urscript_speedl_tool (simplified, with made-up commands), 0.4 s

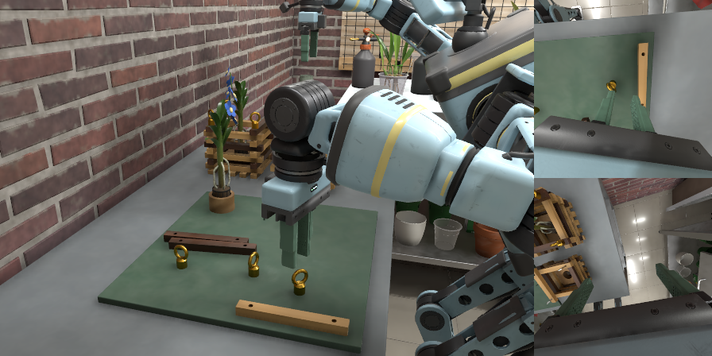R 125 146 1373, 0 100 0, 29 0 96, 110. L 43 335 562, 0 100 0, -55 0 -84, 29. Base. Camera 433, 0 36 93, 100 0 0

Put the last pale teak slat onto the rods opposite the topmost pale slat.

right: speedl(in_tool([0.000, 0.000, 0.000, 0.00, 0.00, 0.00]), a=5)
right: rq_move(0)
left: speedl(in_tool([0.036, 0.098, 0.056, 0.00, -0.01, -0.64]), a=5)
left: rq_move(188)
set_base([0.000, 0.000, 0.000])
